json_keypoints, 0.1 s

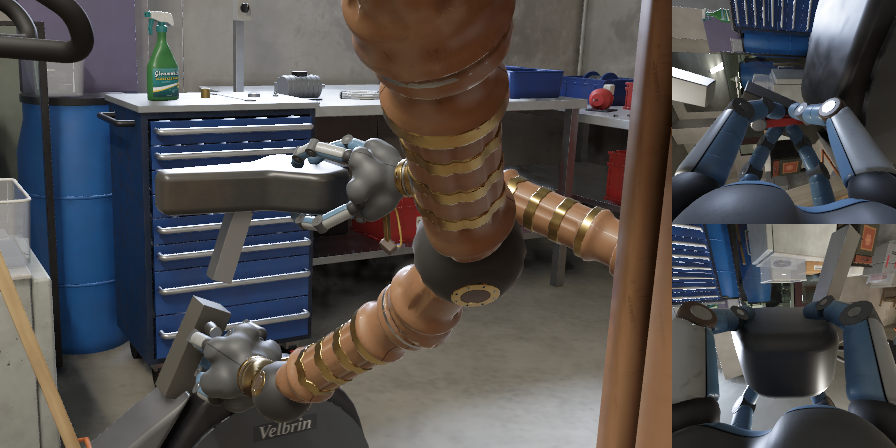R 913 -140 904, 87 47 -16, -22 65 73, 87, tips 0 -65 179, 59 -11 178, -8 41 174, -42 10 175. L 896 36 635, 98 -2 -17, -13 -74 -66, 19, tips 0 23 179, 17 6 176, -2 -16 175, -17 -1 175. Camera -328 479 1163, 86 -46 -23, -47 -88 3
{"right": {"points": [809.5, -196.8, 923.4, 925.3, -174.6, 865.4, 901.5, -105.1, 943.1], "thumb": [0.0, -65.5, 178.7], "index": [58.8, -11.4, 178.3], "middle": [-8.1, 41.1, 174.4], "ring": [-41.7, 10.1, 174.8]}, "left": {"points": [777.6, 38.7, 656.0, 893.3, 21.5, 622.4, 898.4, 50.9, 648.3], "thumb": [0.0, 22.6, 178.6], "index": [17.5, 6.0, 175.6], "middle": [-1.6, -16.4, 175.3], "ring": [-17.4, -0.8, 175.3]}}

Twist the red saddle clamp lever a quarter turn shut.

{"right": {"points": [807.9, -201.3, 939.0, 922.8, -177.0, 886.8, 901.8, -114.4, 950.8], "thumb": [0.0, -29.2, 168.1], "index": [12.0, -0.2, 159.8], "middle": [0.2, 12.9, 160.9], "ring": [-12.3, -0.1, 160.5]}, "left": {"points": [775.3, 50.5, 658.2, 892.1, 44.1, 629.2, 894.9, 60.1, 646.2], "thumb": [0.0, -1.4, 164.6], "index": [-7.7, -0.6, 158.5], "middle": [-0.3, 6.3, 159.3], "ring": [6.4, 0.2, 159.3]}}
